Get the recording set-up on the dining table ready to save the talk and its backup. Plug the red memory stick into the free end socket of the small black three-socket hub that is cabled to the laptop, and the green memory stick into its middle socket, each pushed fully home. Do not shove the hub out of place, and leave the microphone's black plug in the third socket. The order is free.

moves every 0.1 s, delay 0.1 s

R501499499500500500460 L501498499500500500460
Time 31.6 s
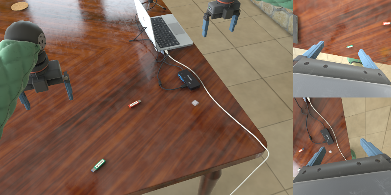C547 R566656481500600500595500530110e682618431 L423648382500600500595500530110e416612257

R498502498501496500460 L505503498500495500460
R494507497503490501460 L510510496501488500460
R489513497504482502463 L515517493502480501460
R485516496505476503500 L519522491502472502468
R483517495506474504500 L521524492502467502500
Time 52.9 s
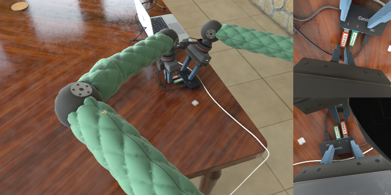C547 R539704472461590482457500590052e676659432 L519707467509600504543500410015e453625358

hold
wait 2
L502499500
L501499500500501499510
L501499500500501499507
L501499500500500500500
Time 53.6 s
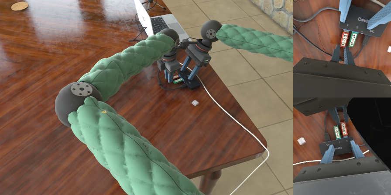C547 R539704472461590482457500590052e676659432 L520707468509600504543500410015e453625358

hold
L500499499
L497499497
L494499496
L495499497
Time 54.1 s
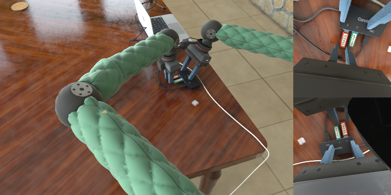C547 R539704472461590482457500590052e676659432 L519707467509600504543500410022e453625357

hold
hold
L500499499500500500478
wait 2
L500499500
hold
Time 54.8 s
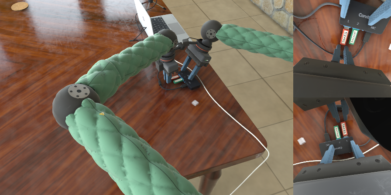C547 R539704472461590482457500590052e676659432 L518707466509600504543500410001e452625356

hold
L502499500
L505499501
L507500503
L507500503
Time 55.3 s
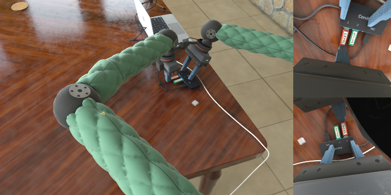C547 R539704472461590482457500590052e676659432 L518707467509600504543500410000e452625357

L509499503
L510499503
R499515497 L510499503
hold
hold
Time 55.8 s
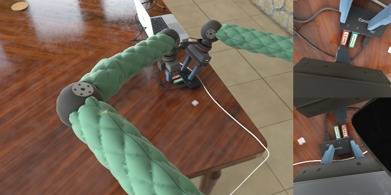C547 R539704472461590482457500591052e676659432 L520708468508600504543500410000e454625358

R499513497 L502498499
R500509497 L497497497e499501499
R500500497 L494490496
R501488498e495496501 L493480495
R504472499e497487502 L492471494
R508458501e500482502 L490465492501500500540
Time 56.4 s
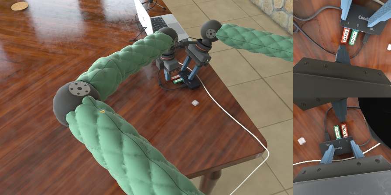C547 R539703472462591482457500590052e676658432 L518705467509600504543500410000e452623356

R513459503e500485502 L489466492500500500540
R514465505e501489501 L489471493500500500540
R513475506e499493501 L490478495500500500540
R510482505e497496501 L494484496500500500540
R506490502 L497491498499500500520
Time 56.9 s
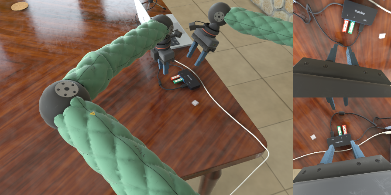C547 R544685474462591482457500590052e680649433 L512690464509599505543501410040e448616350

hold
L501499499500500500500
hold
hold
hold
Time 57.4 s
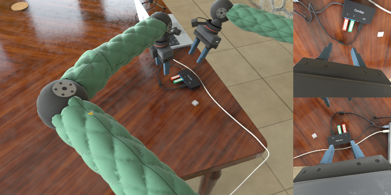C547 R545683475462591482457500590052e681648433 L511688463509599504543500410060e447615349

hold
hold
L502499499
hold
hold
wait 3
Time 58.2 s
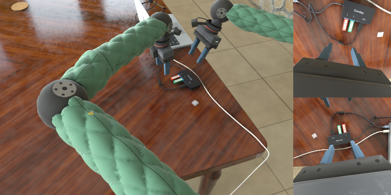C547 R545683475462591482457500590052e681648433 L512688463509599504543500410060e448615349

hold
hold
hold
hold
hold
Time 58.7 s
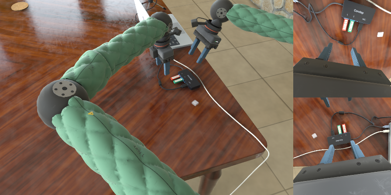C547 R545683475462591482457500590052e681648433 L512688463509599504543500410060e448615349

hold
hold
hold
hold
hold
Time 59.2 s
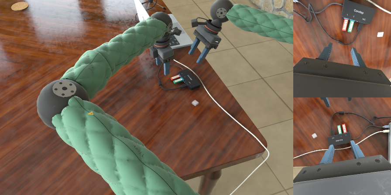C547 R545683475462591482457500590052e681648433 L512688463509599504543500410060e448615349

done
